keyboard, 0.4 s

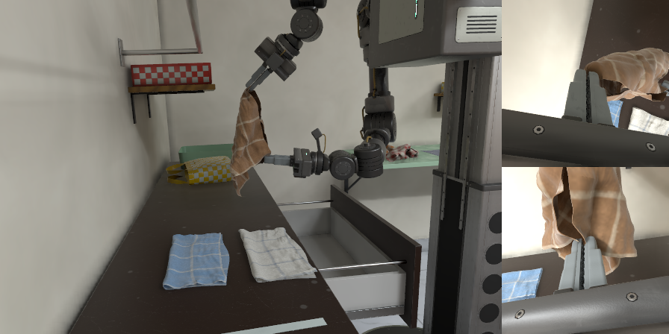R 43 186 1001, -99 -10 7, 9 -16 98, 2. L 2 -25 995, -70 66 25, 70 71 9, 2. Base. Camera 1162, -1 20 98, 100 4 0

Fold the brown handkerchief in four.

R> d1 r5 w27 i9 q5 l3 L> d9 f9 s7 i1 e1
